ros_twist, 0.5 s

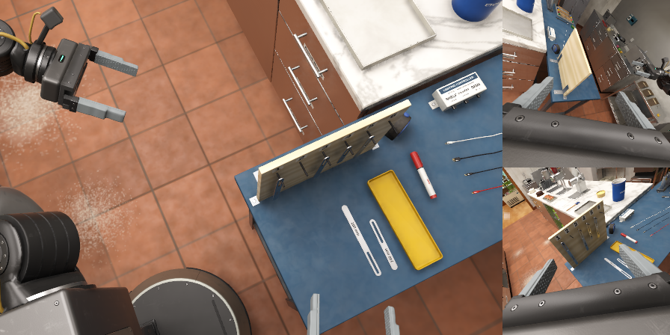R 475 -7 411, 45 77 -44, 85 -53 -6, 110. L 263 476 444, 77 -51 -38, -36 -84 41, 110. Base. Camera 341 92 1122, 10 24 -96, 92 -39 0

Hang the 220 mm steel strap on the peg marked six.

right_twist: {linear: {x: -0.001, y: 0.002, z: -0.001}, angular: {x: 0.00, y: 0.00, z: 0.00}}
right_gripper: {position: 0.110}
left_twist: {linear: {x: -0.004, y: 0.002, z: -0.001}, angular: {x: 0.00, y: 0.00, z: 0.00}}
left_gripper: {position: 0.110}
cmd_vel: {linear: {x: 0.062, y: 0.007}, angular: {z: 0.436}}
